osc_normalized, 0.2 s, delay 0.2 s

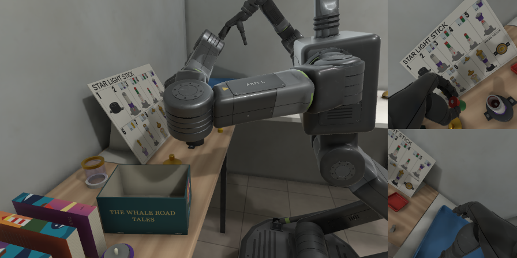R 375 -403 334, 0 0 -100, 100 0 0, 96, tips 15 -12 123, 21 106 124, 4 106 125, -13 107 122, -28 104 102. L 478 83 167, 2 0 -100, -100 2 -2, 18, tips 15 -29 124, 24 -60 125, 6 -62 125, -10 -42 56, -22 -42 51. Base. Camera 198 812 415, 28 -88 -39, -96 -29 -3

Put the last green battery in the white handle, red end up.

[0.000, 0.000, 0.000, 0.000, 0.000, 0.000, -1.00, 0.000, 0.000, 0.000, 0.000, 0.000, 0.000, 0.000, 0.000, 0.000, 0.000, 0.000, 0.000, 0.000, 0.000, 0.000, -0.058, -0.149, -0.054, -0.009, -0.006, -0.069, 0.93, 0.000, 0.000, 0.000, 0.000, 0.000, 0.000, 0.000, 0.000, 0.000, 0.000, 0.000, 0.000, 0.000, 0.000, 0.000, 0.000, 0.000, 0.000]
